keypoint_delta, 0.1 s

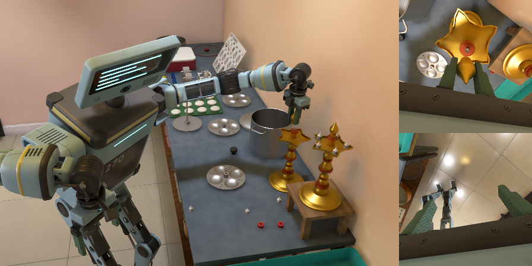R -266 786 727, 0 100 0, -55 0 -84, 110. L 392 829 1403, 0 100 1, 45 0 -89, 28. Base. Camera 1169, 0 54 84, 100 0 0

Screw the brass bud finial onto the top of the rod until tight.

R500500500 L506506503488500525513501475 B500500500
